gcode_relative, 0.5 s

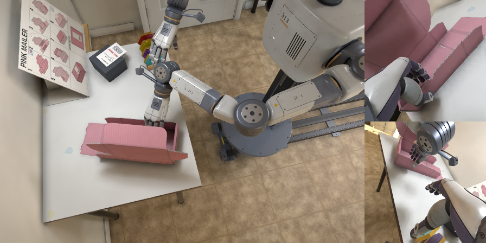R 469 -250 952, 6 4 -100, 87 50 7, 96, tips 15 -12 123, 21 106 124, 4 106 125, -13 106 121, -28 104 102. L 636 -62 867, 5 4 -100, -80 -60 -7, 29, tips 15 -23 124, 21 -67 126, 4 -68 126, -12 -69 122, -28 -73 110. Camera 717 344 1761, -18 -36 -92, -87 49 -2

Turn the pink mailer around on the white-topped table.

T2 G91 G1 X0.0 Y0.2 Z-11.8 A0.0 B0.0 C0.0 S11.5
T2 M100 (thumb) -0.3 -5.8 0.1
T2 M100 (index) 0.0 9.1 0.2
T2 M100 (middle) 0.0 9.8 0.1
T2 M100 (ring) 0.0 7.7 0.1
T2 M100 (little) 0.4 8.1 0.0
